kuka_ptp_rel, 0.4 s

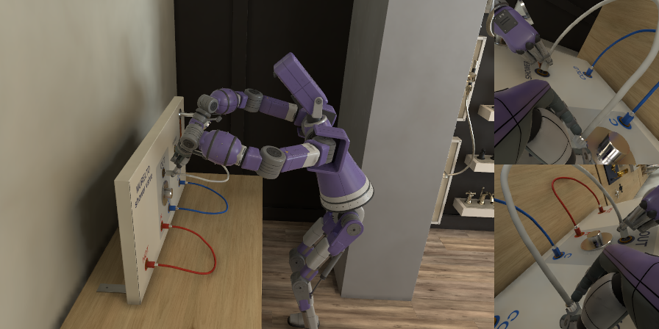R joints 128 5 -93 61 97 -60 -50, 637 86 1155, 56 -20 -81, -3 97 -26, 12, tips 18 26 124, 15 61 126, 6 45 62, -10 43 56. L joints 120 51 -77 58 113 -77 -93, 637 326 1156, 51 9 -86, -2 100 9, 11, tips 17 -29 124, 16 -65 126, 6 -46 63, -10 -43 56. Torso joints 459. Base. Camera 322 1800 1875, 2 -91 -42, -100 -4 3

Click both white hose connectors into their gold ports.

R: PTP_REL {A1 1.46, A2 0.41, A3 -2.44, A4 2.05, A5 0.56, A6 1.59, A7 2.70}
R: GRIP(8.9)
R: SET_thumb({thumb_x -1.7, thumb_y 7.0, thumb_z 0.7})
R: SET_index({index_x 0.1, index_y -0.2, index_z 0.4})
R: SET_middle({middle_x 0.1, middle_y -0.9, middle_z 11.3})
R: SET_ring({ring_x 0.0, ring_y -2.0, ring_z 8.0})
L: PTP_REL {A1 -0.12, A2 0.76, A3 0.06, A4 1.16, A5 0.13, A6 0.01, A7 0.15}
L: GRIP(7.0)
L: SET_thumb({thumb_x -1.2, thumb_y -6.7, thumb_z 0.4})
L: SET_index({index_x -0.4, index_y -0.1, index_z 0.2})
L: SET_middle({middle_x 0.0, middle_y 2.0, middle_z 10.5})
L: SET_ring({ring_x 0.0, ring_y 2.0, ring_z 8.0})
SET_base({forward -0.4, left 0.0, turn_left 0.01})
